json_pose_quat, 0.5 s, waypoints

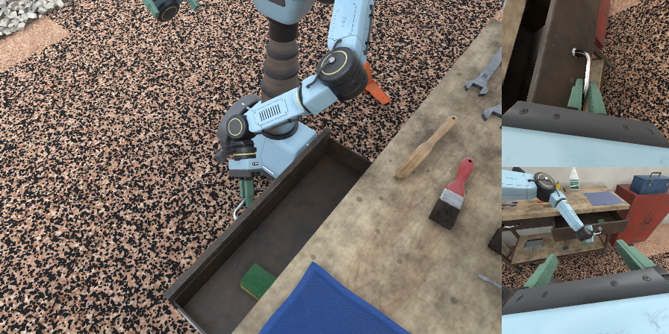R 391 -74 1123, 24 89 -40, 96 -15 24, 110. L 577 334 793, 57 57 -60, -3 -71 -70, 12. Camera 911 667 1659, -41 -39 -83, -66 75 -2
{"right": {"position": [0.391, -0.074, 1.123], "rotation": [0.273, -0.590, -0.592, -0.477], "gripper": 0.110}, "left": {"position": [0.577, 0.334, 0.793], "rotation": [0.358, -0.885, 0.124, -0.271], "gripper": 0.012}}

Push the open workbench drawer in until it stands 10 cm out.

{"right": {"position": [0.391, -0.073, 1.123]}, "left": {"position": [0.576, 0.442, 0.793], "rotation": [0.364, -0.884, 0.113, -0.270], "gripper": 0.000}}
